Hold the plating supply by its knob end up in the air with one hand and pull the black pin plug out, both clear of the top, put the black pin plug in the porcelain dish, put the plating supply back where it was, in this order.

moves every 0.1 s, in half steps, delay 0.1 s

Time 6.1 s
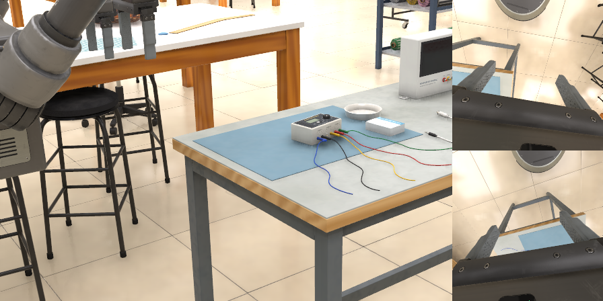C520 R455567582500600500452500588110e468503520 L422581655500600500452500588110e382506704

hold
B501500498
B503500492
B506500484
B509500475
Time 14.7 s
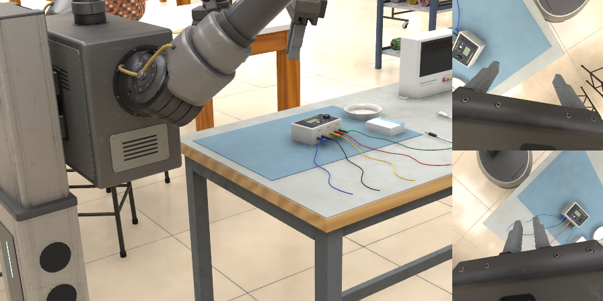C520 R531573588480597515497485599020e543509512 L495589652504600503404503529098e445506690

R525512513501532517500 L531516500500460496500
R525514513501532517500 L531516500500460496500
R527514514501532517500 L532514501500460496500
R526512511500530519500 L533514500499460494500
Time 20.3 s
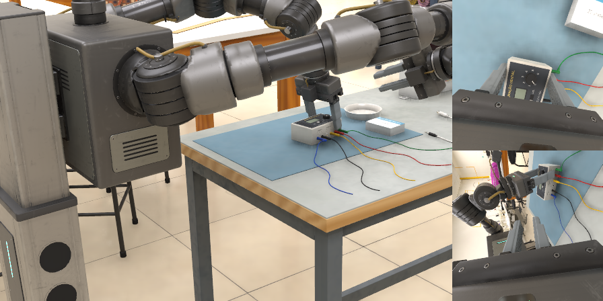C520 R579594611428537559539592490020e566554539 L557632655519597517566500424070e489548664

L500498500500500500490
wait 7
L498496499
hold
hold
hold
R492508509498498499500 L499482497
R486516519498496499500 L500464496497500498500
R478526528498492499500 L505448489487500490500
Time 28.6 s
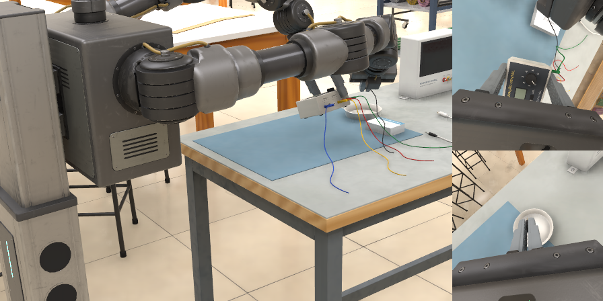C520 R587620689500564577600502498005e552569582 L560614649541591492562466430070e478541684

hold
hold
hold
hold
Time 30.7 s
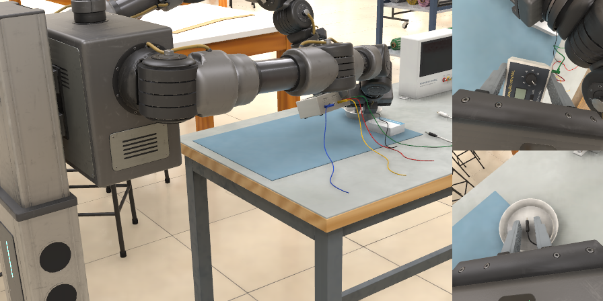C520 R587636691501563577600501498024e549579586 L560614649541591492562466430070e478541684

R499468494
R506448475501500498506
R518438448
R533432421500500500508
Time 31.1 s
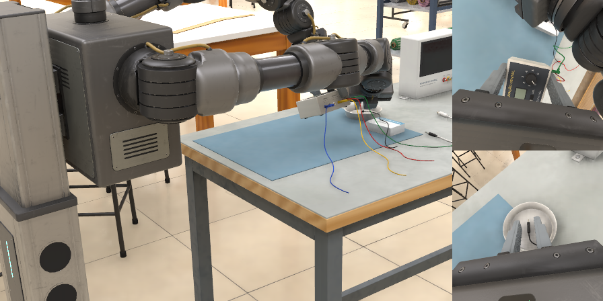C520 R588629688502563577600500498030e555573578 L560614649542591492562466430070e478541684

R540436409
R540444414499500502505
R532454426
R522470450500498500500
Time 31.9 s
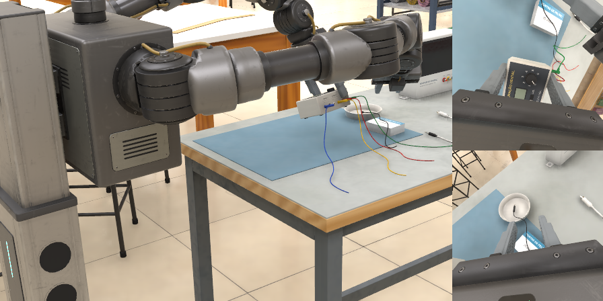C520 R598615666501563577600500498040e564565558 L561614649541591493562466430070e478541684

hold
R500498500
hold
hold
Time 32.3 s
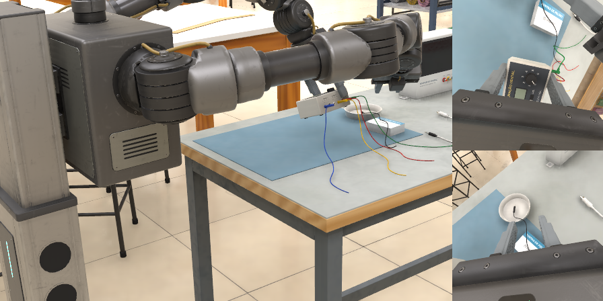C520 R598614667501563577600500498040e563565558 L560614649541591493562466430070e478541684

hold
hold
hold
hold
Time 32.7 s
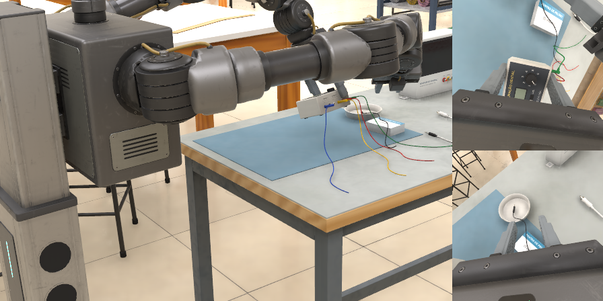C520 R598614667501563577600500498040e563565558 L561614649541591492562466430070e478541684

hold
hold
hold
hold
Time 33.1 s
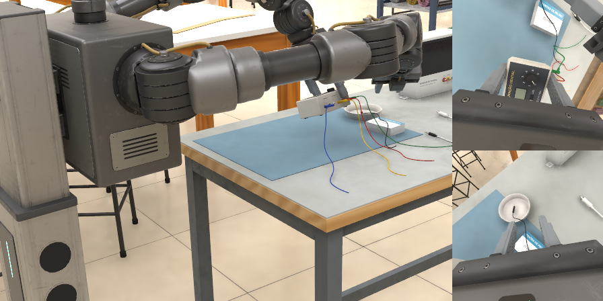C520 R598614667501563577600500498040e563565558 L561614649541591492562466430070e478541684

hold
hold
hold
hold
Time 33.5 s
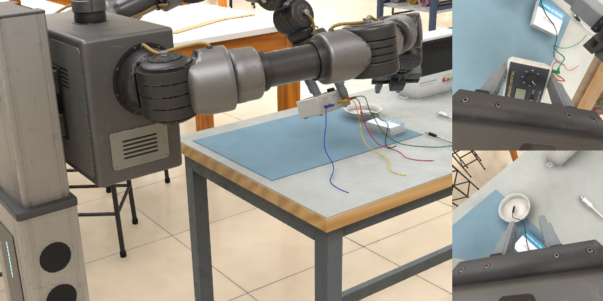C520 R598614667501563577600500498040e563565558 L561614649541591492562466430070e478541684

hold
hold
hold
hold
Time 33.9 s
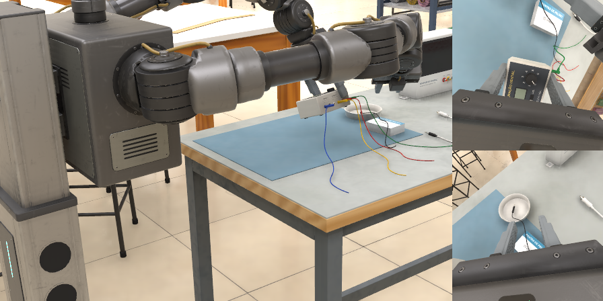C520 R598614667501563577600500498040e563565558 L561614649541591492562466430070e478541684

hold
L498508503504500505500
L497520505511500512500
L496534507519502519500
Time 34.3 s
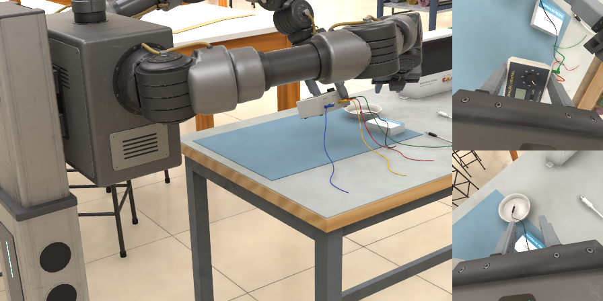C520 R598614667501563577600500498040e563565558 L560615650540592494563468429070e480542681

L497542508524502522500
L496546510526502523500
L494546510527500521500
L488542516520500517500
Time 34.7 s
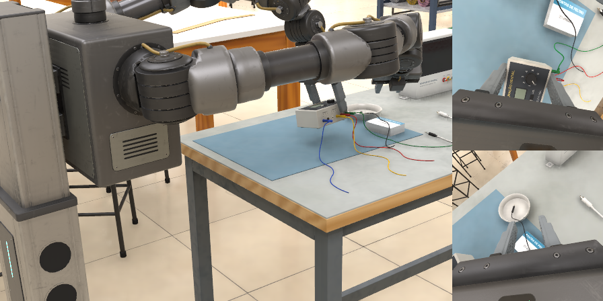C520 R598614667501563577600500498040e563565558 L560623651527596507565487425070e486543670

L483540520513500510500
L486532519
L491522511
hold
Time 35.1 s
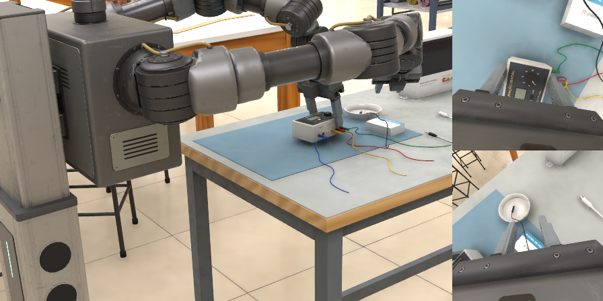C520 R598614667501563577600500498040e563565558 L558631655520597516565499424070e489548665

hold
hold
L498500499
hold
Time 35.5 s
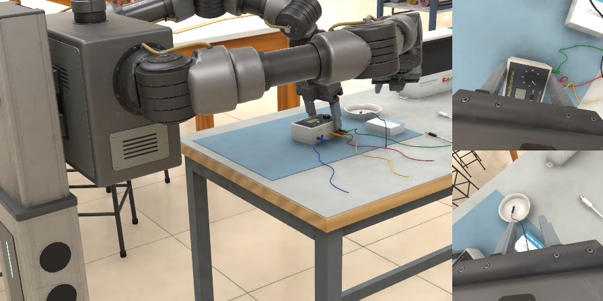C520 R598614667501563577600500498040e563565558 L557632655520597517565500424070e489548665

L498502499500500500524
hold
hold
hold
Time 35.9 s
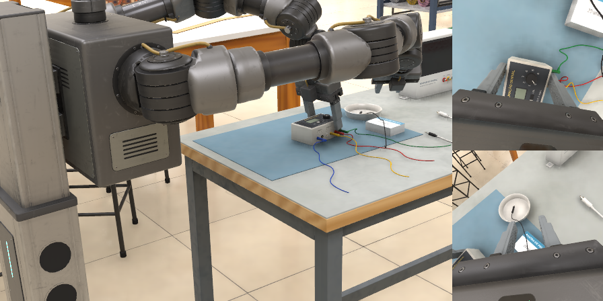C520 R598614667501563577600500498040e563565558 L557632655520597517565500424089e489548665

L500496500
L495478497
L491452492e489462495
L484422488e484442492
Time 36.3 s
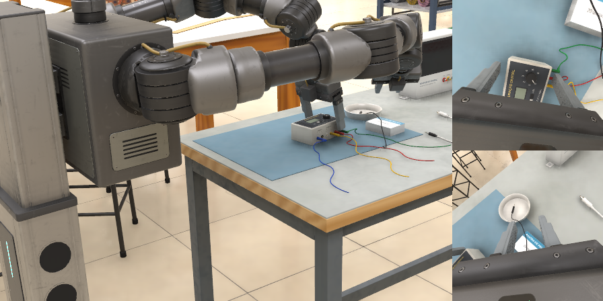C520 R598614667501563577600500498040e563565558 L557630654520597516565500424094e488545665

L480402483e478432491
L480402483e475426487
L482422487e477434481
L490454494
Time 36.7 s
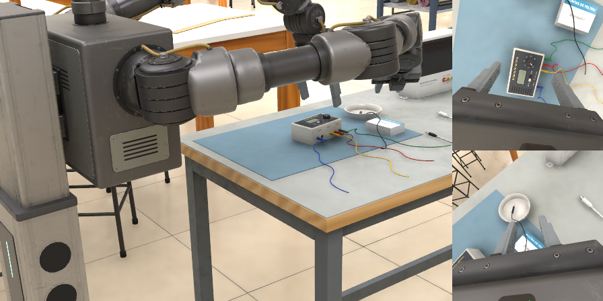C520 R597614667501563577600500498040e563565558 L553612651520597517565499424094e483531663

L495480497
hold
L500500500
hold
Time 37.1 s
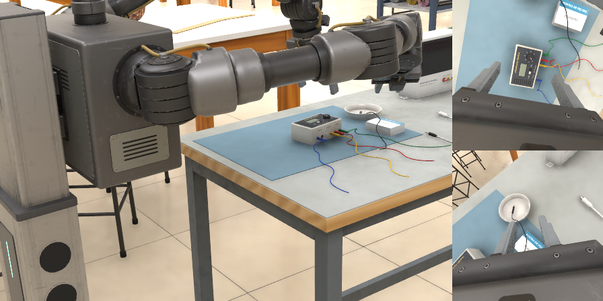C520 R598614667501563577600500498040e563565558 L552608651520597517565500424094e482529662

hold
hold
hold
hold
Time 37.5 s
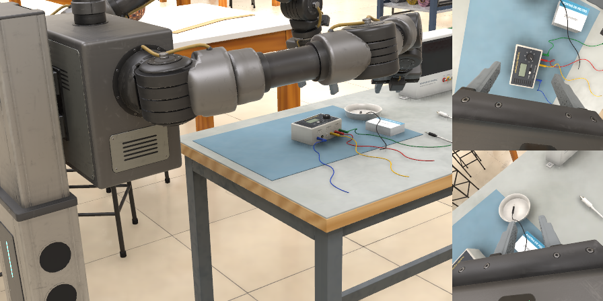C520 R598614667501563577600500498040e563565558 L552608651520597517565500424094e482529662

L500500500
hold
hold
hold
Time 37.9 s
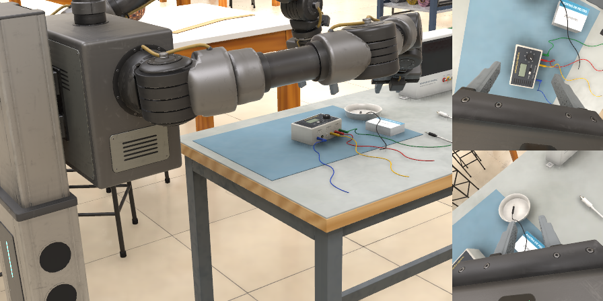C520 R598614667501563577600500498040e563565558 L552608651520597517565500424094e482529662

hold
hold
hold
hold
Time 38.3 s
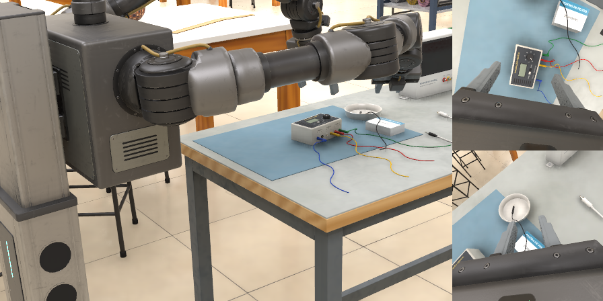C520 R598614667501563577600500498040e563565558 L552608651520597517565500424094e482529662

hold
hold
hold
hold
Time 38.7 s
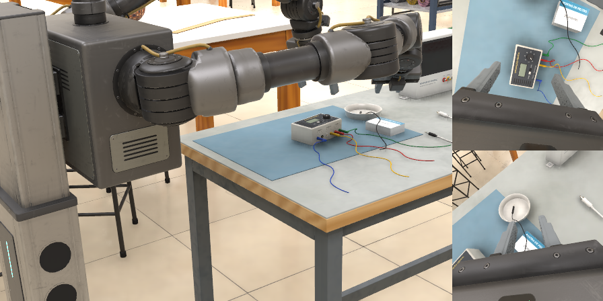C520 R598614667501563577600500498040e563565558 L552608651520597517565500424094e482529662

done
